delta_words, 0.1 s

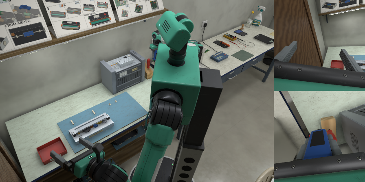R 190 1032 1650, 1 100 2, -90 2 -43, 42. L -225 653 434, -80 7 59, 57 38 73, 110. Base. Camera 1278, 1 66 75, 100 -2 0

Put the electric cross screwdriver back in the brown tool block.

R left 2 up 3 away 43 tipaway 0 close 10 L right 0 tipaway 0 B500500500
